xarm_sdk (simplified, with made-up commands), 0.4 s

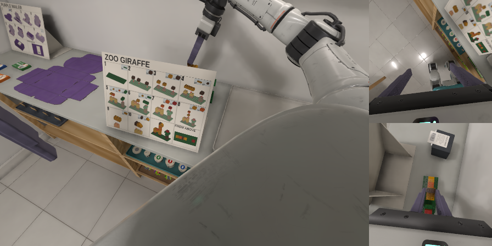R 587 -433 198, 28 22 -93, 60 -80 0, 30. L 346 138 294, 0 0 -100, 0 -100 0, 128. Base. Head -37 52. Camera 130 -46 500, 49 -37 -78, -60 -80 0
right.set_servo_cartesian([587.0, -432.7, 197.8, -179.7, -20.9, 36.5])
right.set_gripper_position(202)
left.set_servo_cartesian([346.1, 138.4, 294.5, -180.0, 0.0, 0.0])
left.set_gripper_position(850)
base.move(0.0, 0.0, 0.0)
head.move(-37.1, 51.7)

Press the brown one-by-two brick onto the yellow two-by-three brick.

right.set_servo_cartesian([593.1, -431.6, 192.0, -179.8, -20.9, 38.1])
right.set_gripper_position(135)
left.set_servo_cartesian([346.0, 138.5, 294.6, -180.0, 0.1, 0.0])
head.move(-37.1, 51.6)
